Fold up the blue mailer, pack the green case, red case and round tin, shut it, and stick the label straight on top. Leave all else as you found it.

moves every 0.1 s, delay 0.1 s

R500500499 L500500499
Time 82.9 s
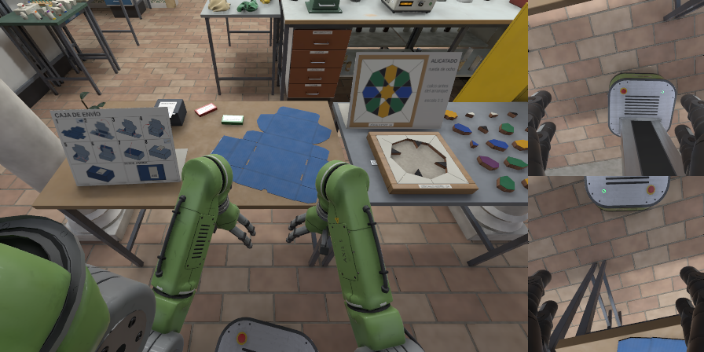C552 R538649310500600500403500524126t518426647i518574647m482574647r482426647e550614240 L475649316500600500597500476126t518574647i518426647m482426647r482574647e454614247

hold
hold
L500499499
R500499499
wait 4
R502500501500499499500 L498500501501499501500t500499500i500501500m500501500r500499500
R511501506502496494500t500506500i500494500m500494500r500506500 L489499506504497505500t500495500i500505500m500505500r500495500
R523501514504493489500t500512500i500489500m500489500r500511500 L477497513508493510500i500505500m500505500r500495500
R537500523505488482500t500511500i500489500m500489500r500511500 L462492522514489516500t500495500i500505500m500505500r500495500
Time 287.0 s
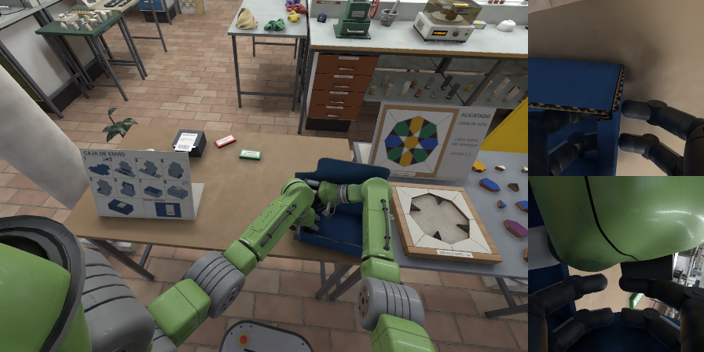C552 R535673361426558535444419517009t518486632i518511630m482510630r482490631e561628266 L538695342521597509406517528009t518511628i518486629m482485630r482510629e476625278

R501510497t500494503 Lm500500499
R500510497t500494503 Lt500500499
R500510497 Li500501499
Rt500493504
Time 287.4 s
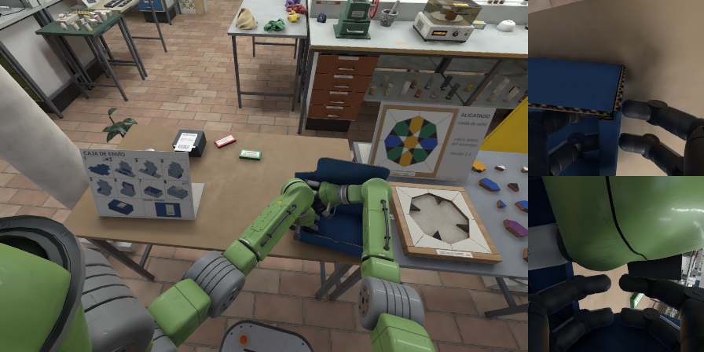C552 R536674361427558535444419517006t518489631i518511630m482510630r482490631e561628266 L538695342521597509406517528009t518512628i518486629m482485630r482511629e476625278

R499509498 Lr500499499
Li500501500
Rt500490505 Lm500501500
R499507497 Lt500501500i500499501m500500501r500501500
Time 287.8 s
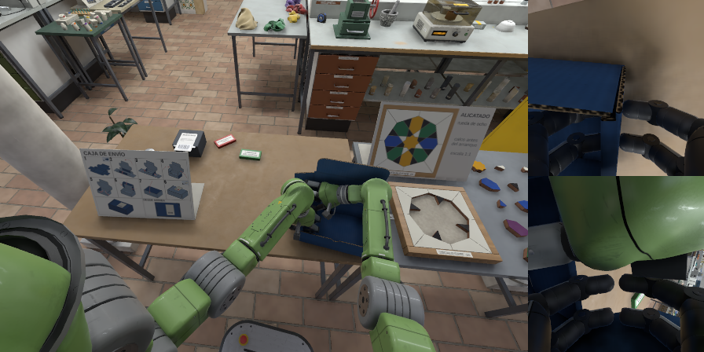C552 R536675362427558535444419517003t518491630i518511630m482510630r482490631e562628266 L538695342521597509406517528009t518512628i518487629m482485629r482511629e476625278

R502498495500500499500t500489505 Lt500508501i500492501m500494501r500510501
R508486493500500496500 Lt500511502i500491501m500492501r500513501
R518479487500501490500 Lt500508502r500510501
R528476481499503483500t500504498 L499498498r500504501
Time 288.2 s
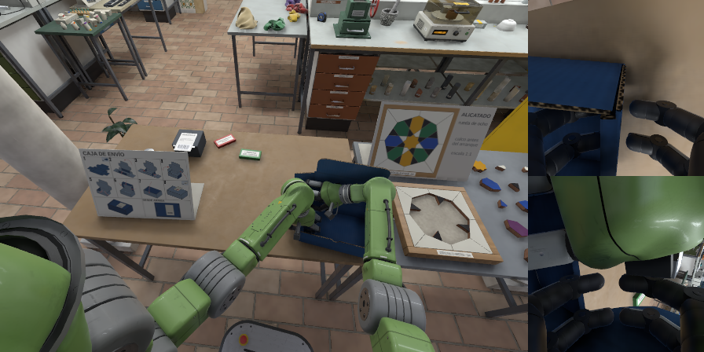C552 R540670358431564535438424518014t518481635i518511630m482510630r482490631e561627261 L538695341521597508406518528026t518522630i518480630m482479631r482521630e476625276

R533482473498503479500t500508496 L498488498
R533485470498502478500 L498476499
R532489468497502479500t500504498 L497464500499499498500
R532490467497502479500 L496456501497498496500
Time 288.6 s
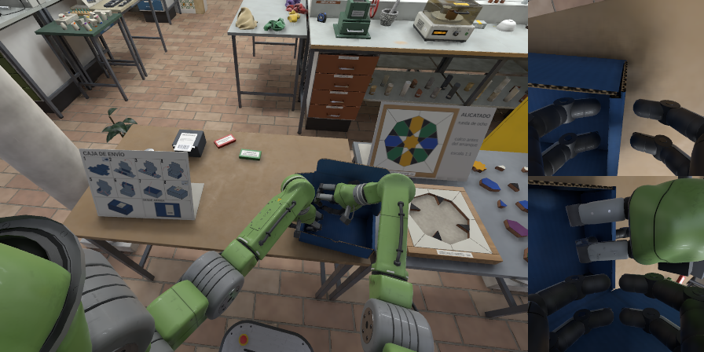C552 R554664347455582535419446523006t518489631i518511630m482510630r482490631e559626252 L537686342522597509406519528028t518523630i518478630m482478631r482522630e475623277

R529491469497502480500 L489456506494493491500
R526492472497501482500 L481461511490487486500
R516494481497501488500 L474467514487483483500
R506497492 L471471516485481481500
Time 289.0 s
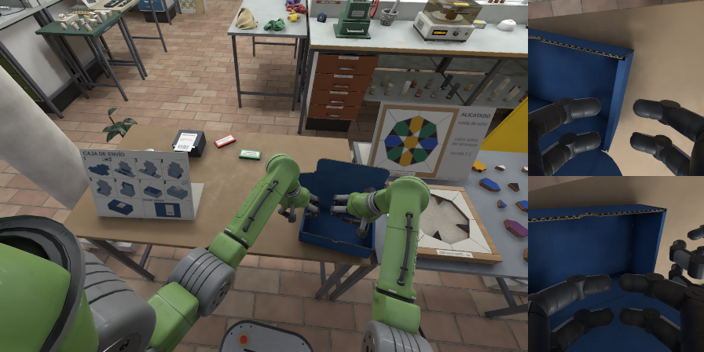C552 R565662336475591533410466526005t518489631i518511630m482510630r482490631e556626246 L532671345535594503407535513028t518522630i518478630m482478631r482522630e471619277

L472474515486482481500
L475477514488484484500
L484486508492490490500
L494494502497496496500
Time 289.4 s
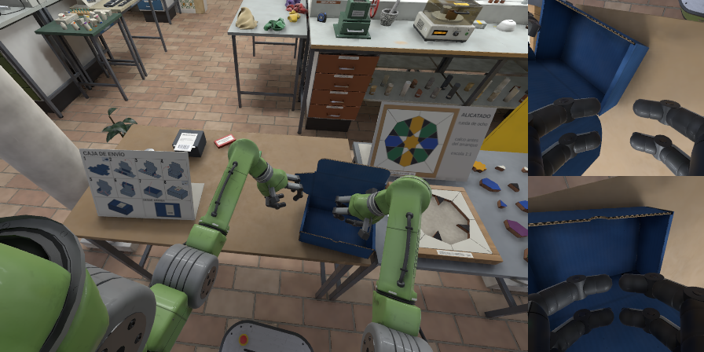C552 R566662335478592532409468527005t518489631i518511630m482510630r482490631e557625244 L522660351558581497420556481028t518522630i518478630m482478631r482522630e464615279

hold
L501499499500500500500
L500500499
hold
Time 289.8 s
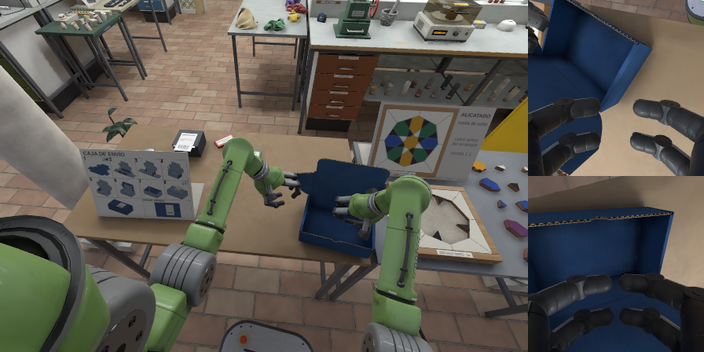C552 R565662335478592532409469527005t518489631i518511630m482510630r482490631e556625245 L522660351559581497420557480028t518522630i518478630m482478631r482522630e463615279

Lt500504504i500495504m500496504r500504504
Lt500514512i500482514m500482513r500518514
Lt500533517i500463517m500463517r500537517
Lt500540512i500460512m500460512r500540512
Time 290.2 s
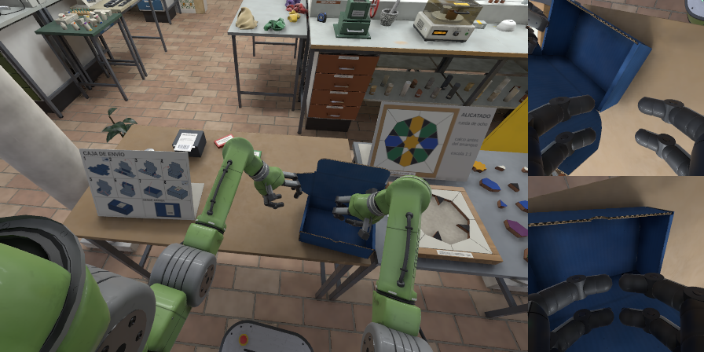C552 R565662335478592532409469527005t518489631i518511630m482510630r482490631e556625245 L522660351559581497420557480063t518539643i518459644m482459644r482541644e463615279

Lt500531505i500467503m500467503r500532503
Lt500520498r500518498
Lt500509498
Li500498499m500498499r500503499
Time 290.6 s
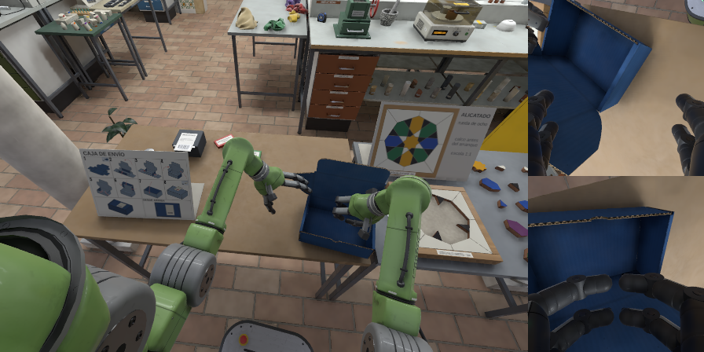C552 R565662335478592532409469527005t518489631i518511630m482510630r482490631e556625245 L522660351559581497420557480126t518573647i518427647m482427647r482573647e463615279

hold
Rt500495505i500505505m500505505r500495504
Rt500482513i500522515m500522515r500478514
Rt500459517i500545518m500545518r500455518
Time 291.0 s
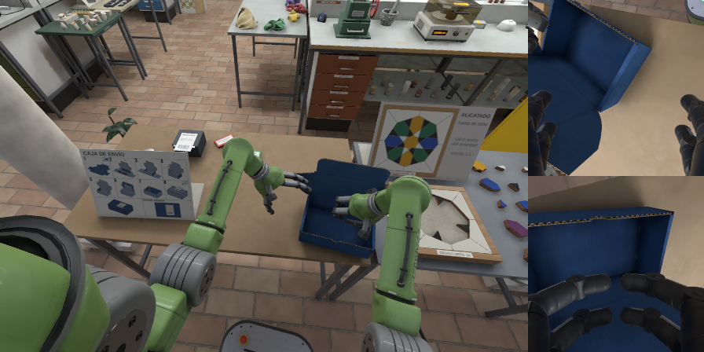C552 R565662335478592532409469527019t518483637i518517637m482517637r482483637e556625245 L522660351559581497420557480126t518574646i518426646m482426647r482574646e463615279

Rt500450511i500553511m500553511r500447511
Rt500459503i500537502m500538502r500462502
Rt500476498i500522497m500523497r500477497
hold
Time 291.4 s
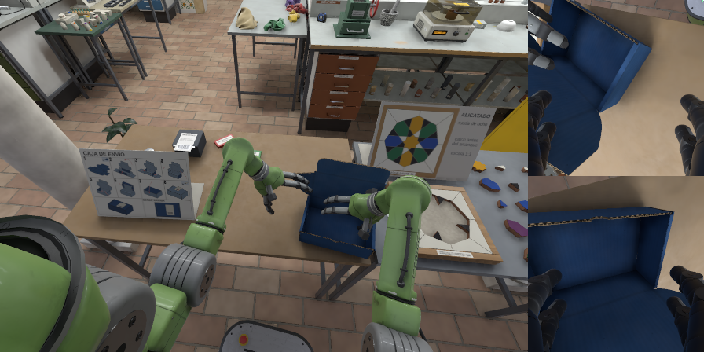C552 R565662335478592532409469527123t518430648i518569648m482569648r482431648e556625245 L522660351559581497420557480126t518574646i518426646m482426647r482574646e463615279

Ri500505498
R500500499t500502499i500500499m500499499r500501499e500495499 Lt500497500i500502500m500502500r500498500e500494501
R501502500500500498500t500511500i500494500m500493500r500507500e499496499 L500497501496499499500t500492500i500508500m500507500r500492500
R502505500500500496500t500512500i500488500m500489500r500511500e499500501 L501494504492497497500t500488500i500512500m500512500r500488500
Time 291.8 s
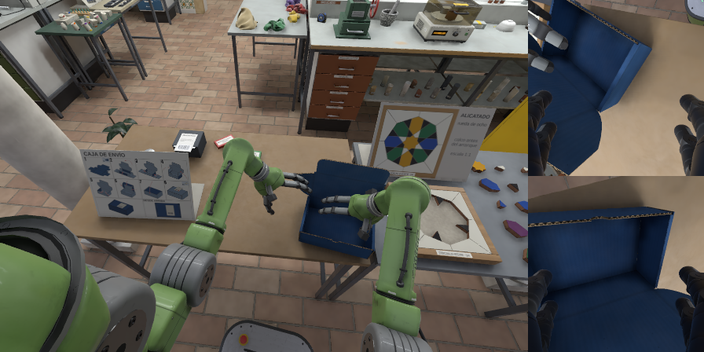C552 R566663335478592532409469527126t518428647i518572647m482572647r482428647e556626244 L522661351559581497420557480126t518572647i518428647m482428647r482573647e463616279

R502508500499500496500t500511500i500489500m500489500r500511500 L501492506490496495500t500489500i500512500m500511500r500488500
R503507501499501496500t500506499i500490499m500490499r500510499 L501490508489496494500t500492500i500511500m500511500r500489500
R503507502499501495500t500505499i500490499m500490499r500510499 L500490508487496494500t500494500i500512500m500511500r500489500
R503507501500501495500t500504500i500489500m500489500r500511500 L501488508484495494500t500496500i500512500m500511500r500489500
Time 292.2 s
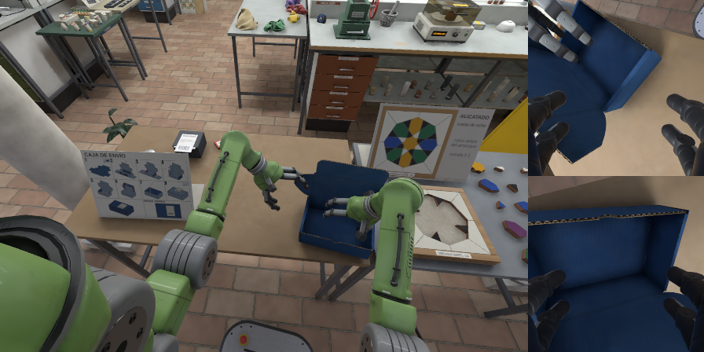C552 R567667336484594530408475528100t518442647i518558647m482558647r482442647e556627245 L523658354565575488426558467099t518558647i518443647m482442647r482558647e464612285

R503509500499501495500t500505500i500488500m500488500r500512500 L501487509483495493500t500495500i500512500m500511500r500489500
R503510500499501495500t500507500i500488500m500488500r500512500 L502487509484494492500t500493500i500512500m500511500r500489500
R503511501499501495500t500508500i500488500m500488500r500512500e499501501 L502488510484494493500t500492500i500512500m500511500r500488500e499494524
R504511501499501495500t500508500i500488500m500488500r500512500e499498501 L502487509483494493500t500491500i500512500m500512500r500488500e499499524
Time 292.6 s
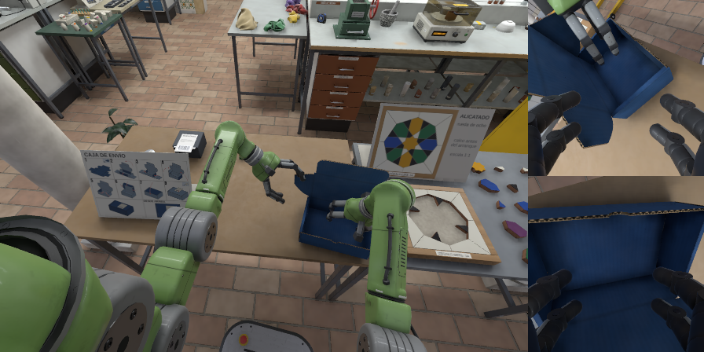C552 R569671336492595529406483530075t518451647i518542647m482542647r482458647e555628245 L524652358574563475436553445074t518550647i518460647m482457647r482542647e464606298

R504512501499500495500t500508500i500495500m500495500r500505500e500497501 L501487509483494492500t500491500i500512500m500512500r500488500e498501523
R503514500500500495500t500509500i500495500m500495500r500505500e499497501 L501487509483494492500t500491500i500512500m500512500r500488500e498502521
R502515500500501496500t500509500i500496500m500496500r500504500 L502487509483495492500t500491500i500512500m500512500r500488500
R502516499500501497500t500501500i500497500m500497500r500503500 L502487509483495492500t500488500i500505500m500511500r500489500
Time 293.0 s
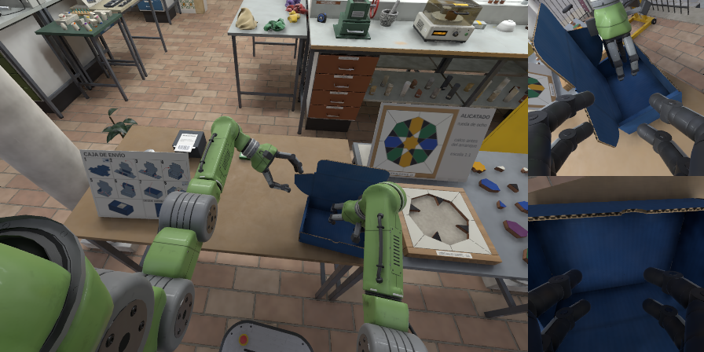C552 R571677337498596527405490531057t518461647i518535647m482535647r482465647e555626245 L525645362582546467447543427049t518538647i518474647m482471647r482528647e463605307

R503516500500500498500t500504500i500491499m500491499r500509499 L502488509483494493500t500488500i500505500m500506500r500494500
R503517500499500498500t500504500i500499500m500499500r500501500 L502488509484494493500t500488500m500504500r500496500
R502515499499500497500t500505500 L503488509484494493500t500498499i500505499m500505499r500495499
R501514499t500503500 L503488508483494493500t500496498i500510497m500510497r500491497
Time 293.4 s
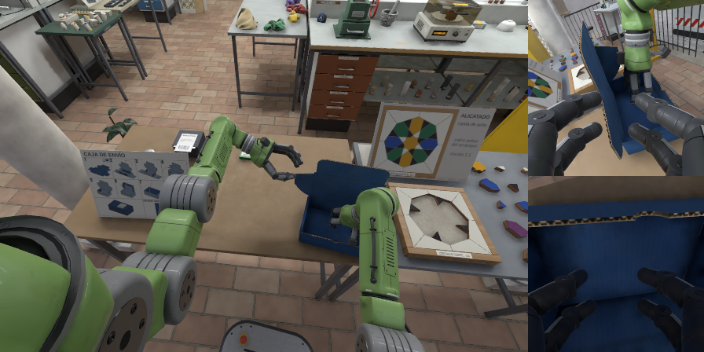C552 R572684337502597526405493531049t518466647i518531646m482531646r482469647e555628245 L527640367589529465457528414030t518525647i518479647m482479647r482521647e462601315

R501513499 L505489506485494493500t500496500i500501500m500501500r500501500
R502513499500500498500 L508490503487495494500t500496500i500502499m500502499r500498499
R502513499 L511491501489496495500t500494499i500506498m500506498r500494498
R501512499 L513492501490497495500t500499501i500497501m500497501r500503501
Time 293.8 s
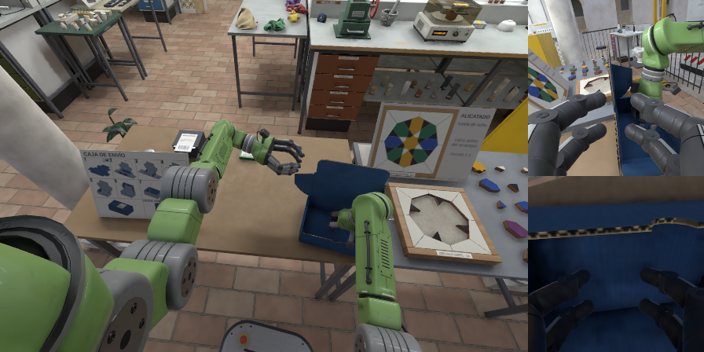C552 R573690337504597526405495531049t518467647i518532647m482533647r482468647e555630245 L530636369593514467465513407021t518521646i518484645m482484645r482516645e463600317

R501513499500500499500 L515494499492497496500t500500501
R501514499 L516496496495498498500
R500515499 L517498494497499499500
R500516498 L517497494
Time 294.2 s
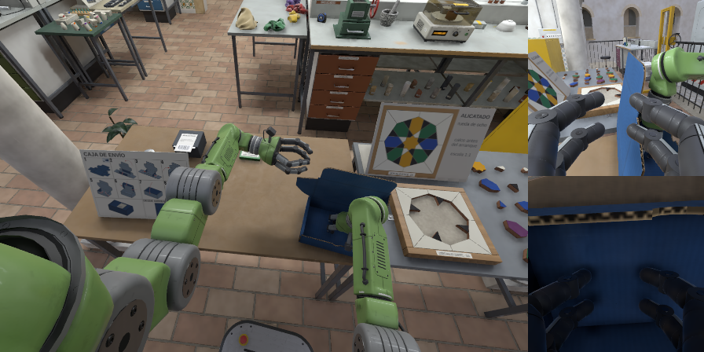C552 R573696337505597525405497531048t518468646i518532647m482533647r482468647e555631246 L537634368594508468468506406025t518521647i518480647m482480647r482520647e466601317

R499511498 L512498496499499499500m500499500
R499511498
L501501501
hold
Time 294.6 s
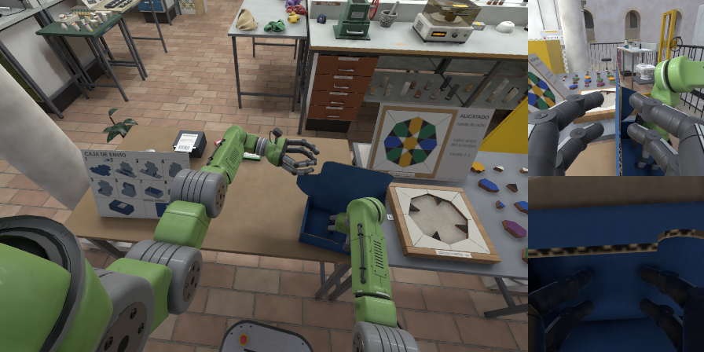C552 R574696339506597525405498531048t518468646i518532646m482533647r482468647e555631247 L540633368595507469468505405025t518521647i518480647m482479647r482521647e468602317

hold
Rt500498502
Ri500501501
L502500500
hold
Rt500498502i500502500
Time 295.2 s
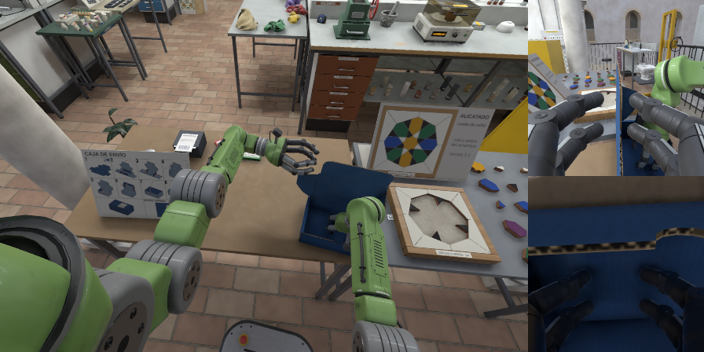C552 R574696338506597525405498531048t518468646i518532647m482533647r482468647e555631248 L540634368595507469469505405025t518521647i518480647m482479647r482521647e468602317

hold
hold
R499511497 L513500492501499500500t500495500i500504500m500505500r500495500e504513485
R499511495t500497502e500503496 L526500484501498500500i500505500e507526474
Re500501495 L529500484t500495500i500505500m500505500r500495500e509524477
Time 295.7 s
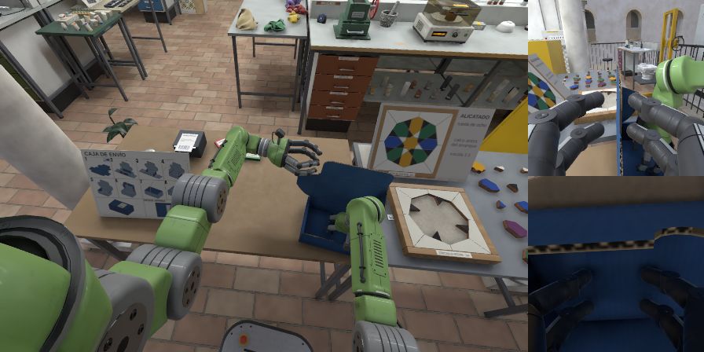C552 R574695338507597525405499531049t518468646i518533646m482533647r482468647e555631247 L545633365595507470470506405019t518517647i518482647m482482647r482518647e470607312

L524499490t500495500i500505500m500505500r500495500
R499511496t501497502i500499500 L515500495t500495500i500505500m500505500r500495500
Rt501496502 Lt500495500i500505500m500505500r500495500
Lt500495500i500505500m500506500r500495500
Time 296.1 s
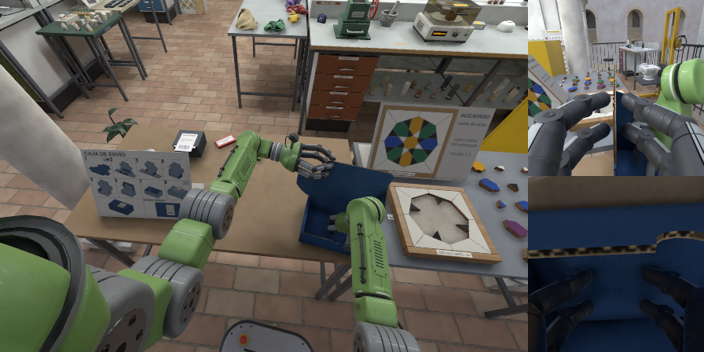C552 R573695338507597525405499531048t518469647i518533646m482533647r482468647e555630247 L552633362595507471470506405007t518511647i518488647m482488647r482512647e472610309

Lt500495500i500505500m500506500r500495500
Lt500495500i500505500m500506500r500495500
Rt501496501 Lt500498500i500503500m500505500r500495500
Lt500488494i500518491m500517491r500483491
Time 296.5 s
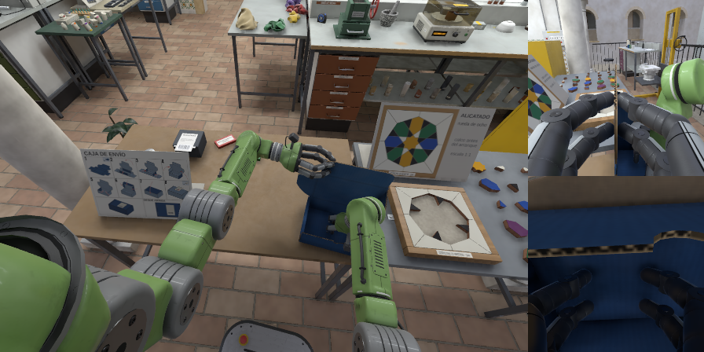C552 R574695338507597525405499531049t518468647i518533646m482533647r482468647e555630247 L552633362595507471470506405000t518507647i518491648m482492648r482508648e472610309

Rt502496501 Lt500477486i500533478m500533478r500467478
Lt500469478i500542466m500542465r500458465
Lr500459467
Rt501495502 L499500498509500498500t500471480i500541468m500541467
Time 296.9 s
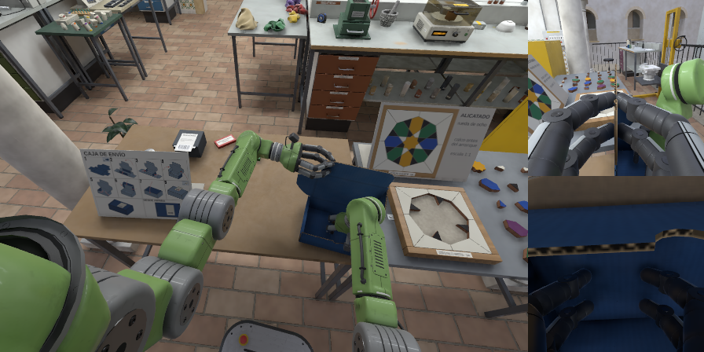C552 R573695338507596525405499531049t519468646i518533646m482533647r482468647e555630247 L552633362595507471470506405000t518505646i518493646m482494646r482506646e472610309

L497501493523501494500r500460468
L497503489533502490500
L496505489537503489500
L497506490537503489500
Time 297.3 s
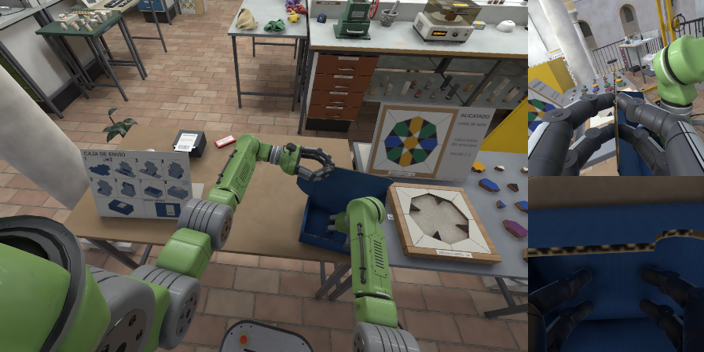C552 R573695338507596526405498531049t518468647i518533646m482533647r482468647e555630247 L551634359596507471471547416000t518505645i518493646m482496646r482508646e470615304

L497508491538503489500m500538469
L497509491538503489500
L497509492538503489500
Rt501494501 L497510493538503489500
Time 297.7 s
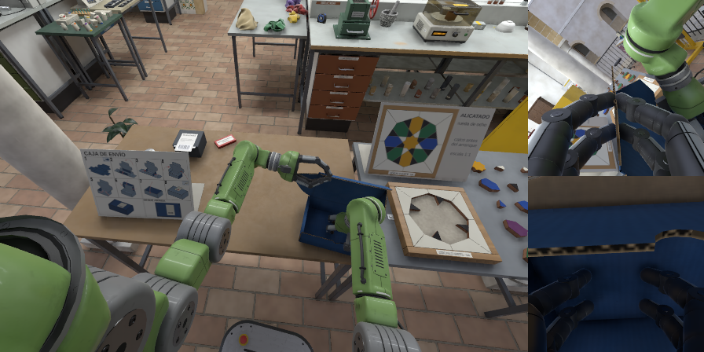C552 R573695338507596525405498531049t518468647i518533646m482533647r482468647e555630247 L550638355596507471480586453000t518505646i518493646m482496645r482508646e469621300

L498511494539503489500
L498512496539503489500
L499512497538503489500m500537471r500457467
L499511499536503490500
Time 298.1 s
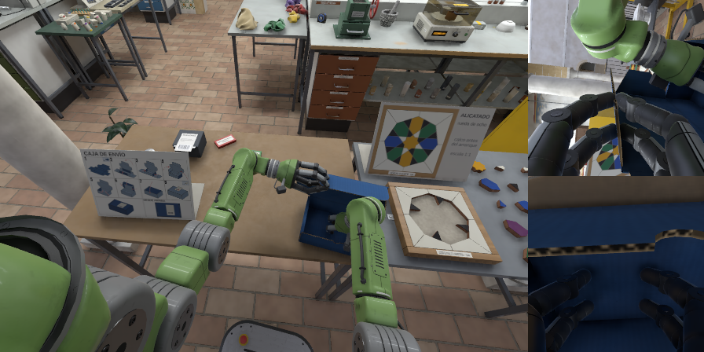C552 R573695338507596525405498531049t518468646i518533646m482533647r482468647e555630247 L549643352596507472494600504000t518505646i518493646m482497645r482509646e468626297

L499510500533503490500
Rt501494502 L500507501528503492500
L500505502521503494500
L500501502514502497500i500542466m500536472
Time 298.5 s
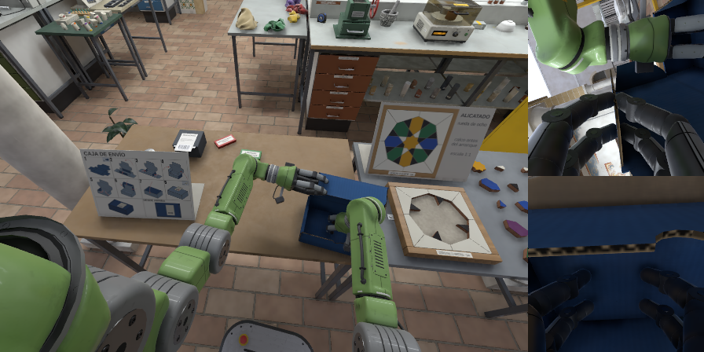C552 R573695338507596525405498531049t518468646i518533646m482533647r482468647e555630246 L549648352596506472506591541000t518505646i518493646m482497645r482509646e468628297

L499499501
R499511495
L499497500502502500500
hold
hold
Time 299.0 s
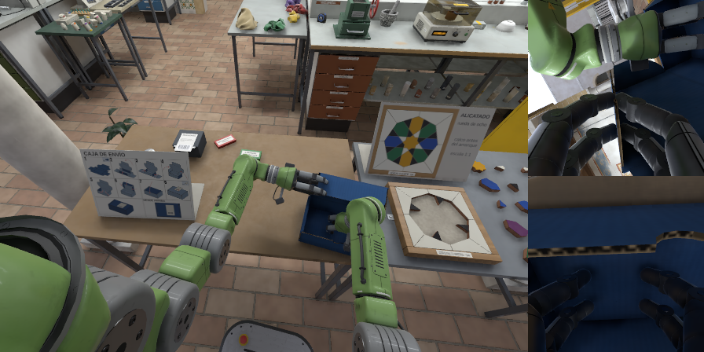C552 R573695338507596525405498531049t518468646i518533646m482533647r482468647e555630246 L549648352596507472507589545000t518505646i518493646m482497645r482509646e468628297

hold
hold
Rt501494503 Lm500535473
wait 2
Rt501494502
hold
Rt501494501 L499494501494501502500
L499491501480500506500
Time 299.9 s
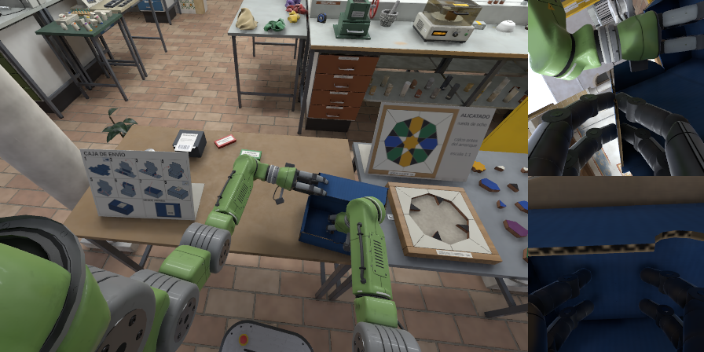C552 R573695338507597525405499531049t518468647i518533646m482533647r482468647e555630247 L549648352596507472507590544000t518505646i518493646m482497645r482509646e468628297

L499488501470499509500e501490504
Re500506496 L499488501467499510500e501489505
L500488503466499510500e501489506
Re500506496 L500488505466499510500e502490507
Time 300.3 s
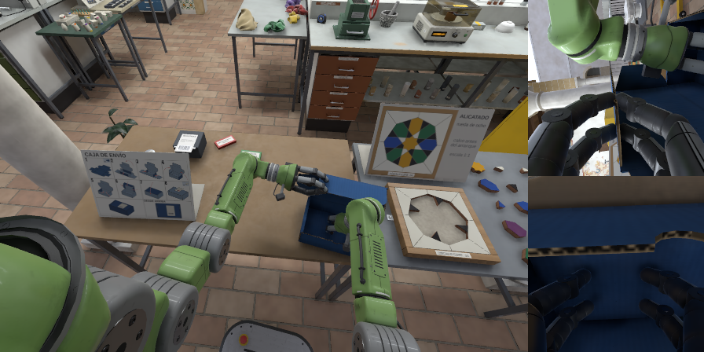C552 R573696338507596526405498531049t518468647i518533646m482533647r482468647e555632247 L549645353596507472494600503000t518505646i518493646m482496645r482508646e468626298

L501488506468499509500
Rt501495501 L501490506473499508500
L500493505481499506500
L500497503490500503500
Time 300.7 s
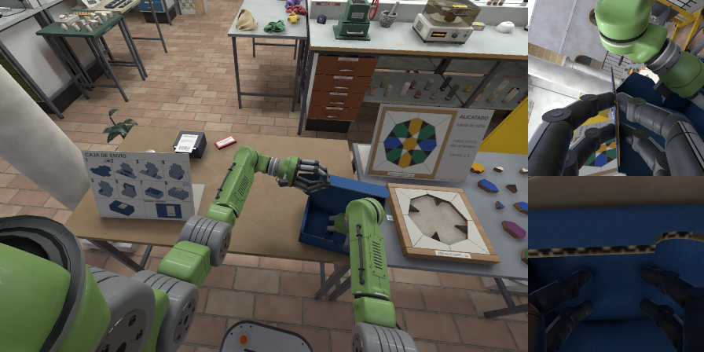C552 R573697338507596525405498531049t518468646i518533646m482533647r482468647e555633247 L550641355596507471482591462000t518505646i518493646m482495645r482507646e469623300

L499499501
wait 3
Lt500485491i500524486m500521488r500476486
Lt500501500i500501500m500501500r500499500
Li500499500m500499500r500501500
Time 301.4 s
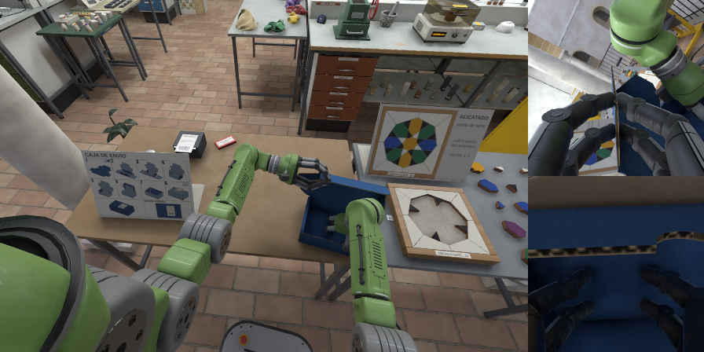C552 R573697338507596525405498531049t518468646i518533646m482533647r482468647e555633247 L550640355595507471481589458000t518506646i518493646m482495646r482508646e469622301

Rt501496502 Lt500501500i500499500m500499500r500501500
Lt500501499i500499499m500499499r500501499
Lt500502499i500499499m500498499r500501499
Lt500509500i500492500m500490500r500508500
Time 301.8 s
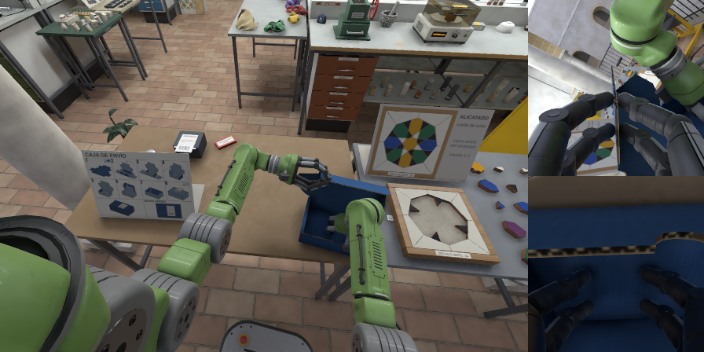C552 R573697338507596525405498531049t518468646i518532646m482533647r482468647e555633247 L550640355595507471481588458002t518508646i518490646m482492646r482510646e469622301

Lt500514501i500486500m500485501r500515500
Lt500518501i500482501m500481501r500518501
Lt500513500
Lt500508500i500492500m500491500
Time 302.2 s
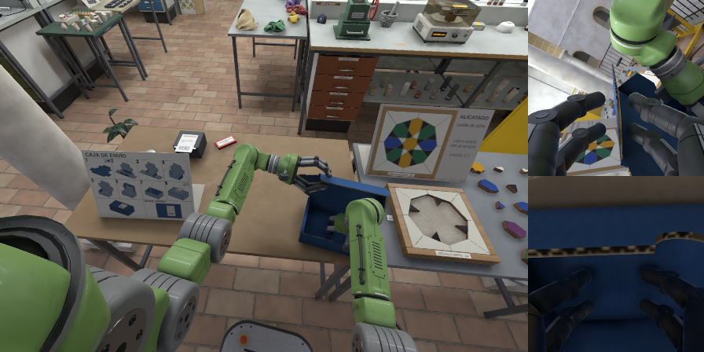C552 R573697338507596525405499531049t518468646i518532646m482533647r482468647e555633247 L550640355595507471481588458033t518525647i518476647m482476646r482525646e469622301

hold
hold
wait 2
Rt501497502
L499500500499500500500
